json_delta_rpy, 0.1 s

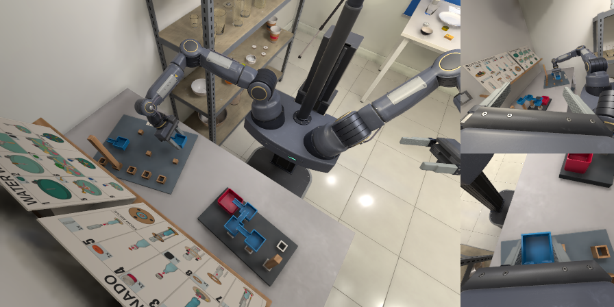R 412 -396 98, -14 53 -83, 97 25 0, 52. L 233 348 475, 44 -89 -7, -84 -39 -39, 110. Base. Camera 813 100 1021, -45 -26 -86, -56 83 4

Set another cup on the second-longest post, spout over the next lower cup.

{"right": {"position": {"x": 6.9, "y": 20.4, "z": 9.8}, "rotation": {"roll": 0.1, "pitch": 0.1, "yaw": -0.5}, "grip": 0.38}}
